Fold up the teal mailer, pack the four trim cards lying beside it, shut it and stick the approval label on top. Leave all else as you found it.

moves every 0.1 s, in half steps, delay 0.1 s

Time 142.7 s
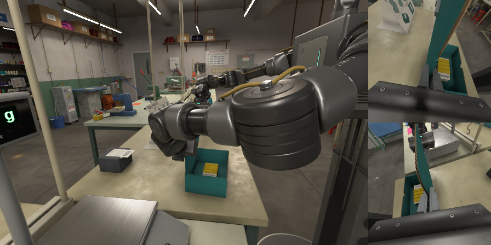C516 R509562445478558421404500527002e571517540 L499576406523557578596499472006e528519310

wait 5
R500500500500502500540
R500500500500502500540
R500500500500502500540
R500500500500500500540
R500500500500500500527
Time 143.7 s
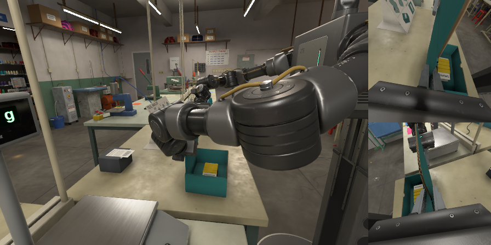C516 R509562445478557421404500528025e571517540 L499576407523558578596499473006e528519310

hold
hold
hold
R504488520496500502500
R508466555489500504500e538484542
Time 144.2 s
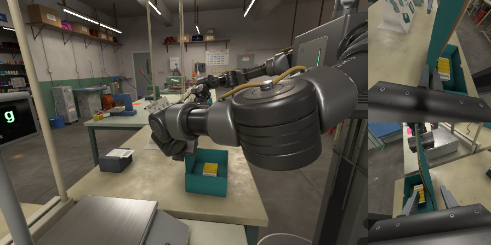C516 R509562445478557421404500527052e572517541 L499576406523558578596499473006e528519310

R497460585483500504500 L501498501
R473470594482500505500
R458504586482500505500
R460542569481500507500
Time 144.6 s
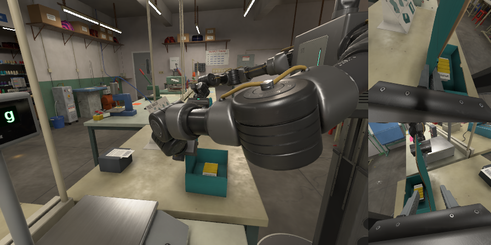C516 R507556458476550417404501528052e578515548 L499576407523558578596499473006e528519310

R474580544480500504500
R493600520482500505500
R518584497485500505500
R547548483
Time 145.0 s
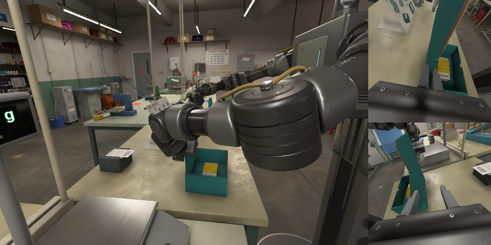C516 R502571468475537410404501527052e581526545 L499576407523557579596499473006e528519309

R562514469
R561498458
R549498447
R530498441500500500500e504512498
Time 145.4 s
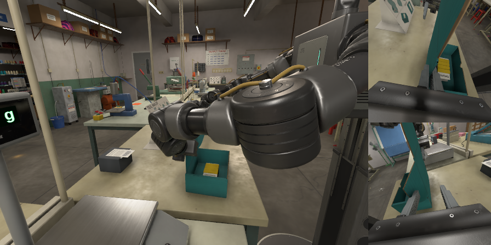C516 R513575462474534410404500527052e588531548 L499576406524558578596499471006e528518310

R512500438 Le502498494
R499500438
R488498438
R481498440
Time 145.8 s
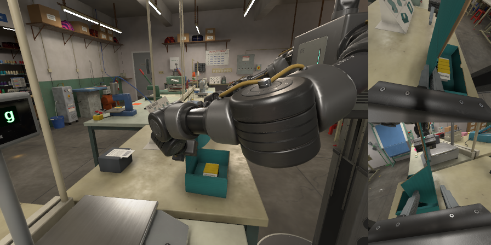C516 R515575452474534410404500528052e587533546 L499576406524558578596499471006e528518310

R481498452
R488500474
hold
hold
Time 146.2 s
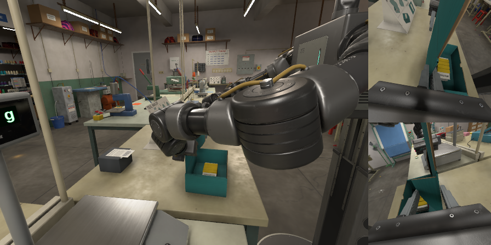C516 R512574442475534410404501527052e581535540 L499576406523558579596499473006e528518309

hold
R493500502500500500460
R489500504500500500460
R486500504500500500460
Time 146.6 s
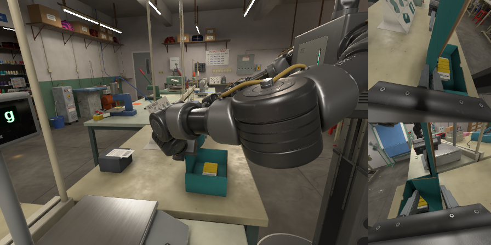C516 R511574443475534410404501527051e581535540 L499576407522558579596499473006e528518309

R487500502500502500460
R493500502500502500490
R497500500500500500492
R500500500500500500494
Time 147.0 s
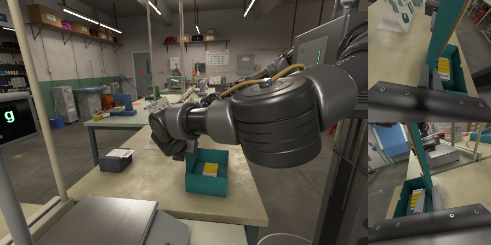C516 R509574443474534410404501528013e580534539 L499576407523558578596499472006e528518310

R501500499500500500494
hold
hold
hold
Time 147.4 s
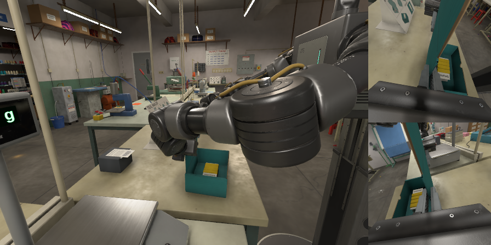C516 R509574443475534409404501527007e580534539 L499576407524558578596499471006e528518310

hold
L499500501500496500540
R500500500 L499500501500496500540
L499500501500496500540
L500500500500498500540
L500500500500498500529
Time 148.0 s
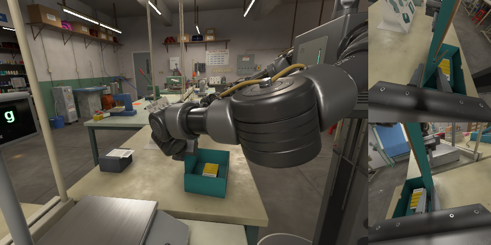C516 R509575443475534409404501527007e580534539 L499576407523558578596499473046e528518310

hold
hold
hold
L494482476
L480450435
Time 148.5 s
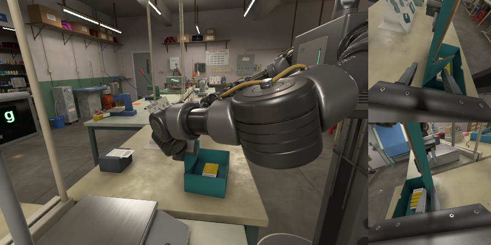C516 R509575443475534410404501527007e580534539 L499576406522558579596499473060e528518309

L459416410495500503500
L441396416485502505500
L427384449475502507500
L416378490469502508500
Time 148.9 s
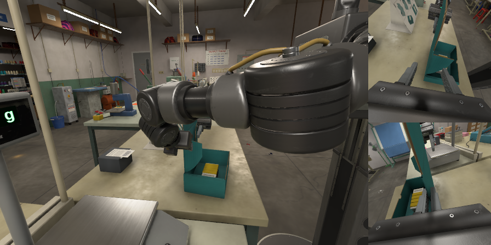C516 R509574443474534410404501527007e580534539 L492563392521561576596500473060e528507303

L433392542466500508500
L475426595465500509500e457408615
L514462632468500509500
L536484644476500509500
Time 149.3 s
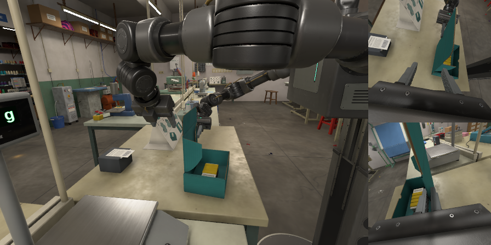C516 R509575443474534410404501527007e580534539 L480543397518576562596499473060e520487319

L540498639485500505500
L539506634
L537508624
L535508614
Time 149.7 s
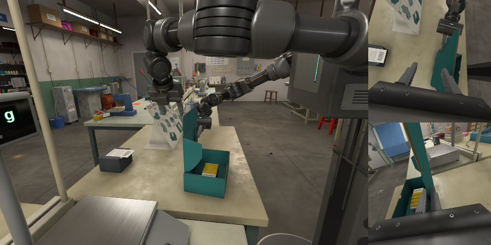C516 R509574443474534410404501528007e580534539 L487542425515584552596499473060e515483340

L539504585
L546502538
L552500498
L553504480e499510456
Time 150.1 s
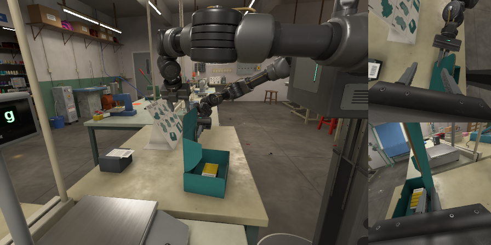C516 R509575444474534410404501527007e580534539 L496543442515584552596499473060e514486350

L550512480500500497500
L550524483498502493500
L546536487496502489500
L539552489495502485500
